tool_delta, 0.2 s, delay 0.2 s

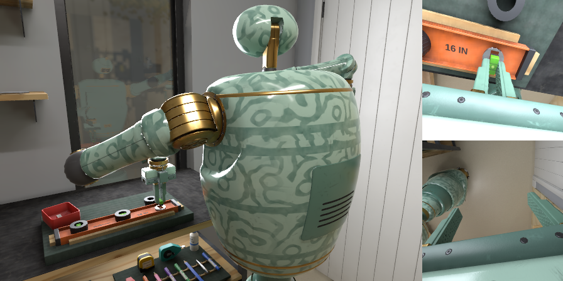R 545 150 1157, 0 100 0, 82 0 57, 110. L -186 416 926, 0 100 1, 84 0 55, 12. Base. Camera 500, 0 21 98, 100 0 0

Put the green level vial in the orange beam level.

R500500500 L498500513500500501496
